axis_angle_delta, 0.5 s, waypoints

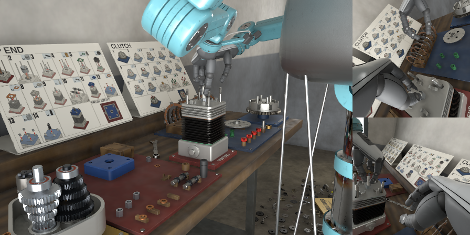R 515 -29 210, -32 39 -86, 52 84 19, 21, tips 15 29 125, 21 65 125, 4 65 125. L 412 111 193, 0 1 -100, -98 21 0, 0, tips 17 -37 124, 17 -56 126, 7 -45 63. Base. Camera -312 704 340, 80 -55 -23, -57 -82 -1

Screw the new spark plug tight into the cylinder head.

right position: 0.0 0.0 0.0; rotation: -0.58 -0.75 -0.31 0.3; gripper: 2.1; thumb: 0.1 0.1 0.0; index: 0.0 0.0 0.0; middle: 0.0 0.0 0.0
left position: -0.1 0.1 0.0; rotation: -0.01 0.01 -1.00 58.0; gripper: 0.0; thumb: 0.0 -1.4 -0.5; index: 0.2 1.6 -0.7; middle: 0.0 0.0 0.0
base: 0.0 0.0 0.0
